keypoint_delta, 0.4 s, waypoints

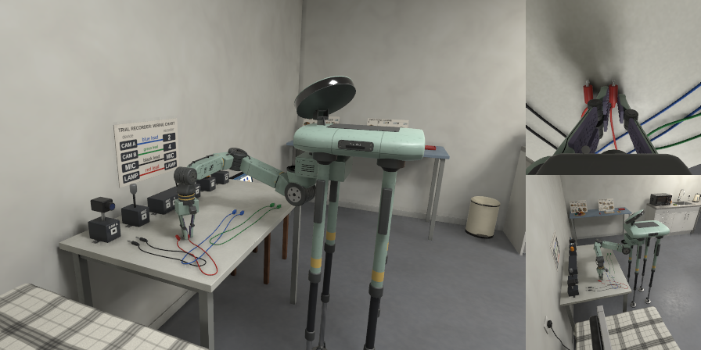R -297 578 1241, 0 100 0, 86 0 51, 13. Base. Camera 598, 0 25 97, 100 -2 0

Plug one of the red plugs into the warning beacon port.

R505465541505500503494500499 B500500500
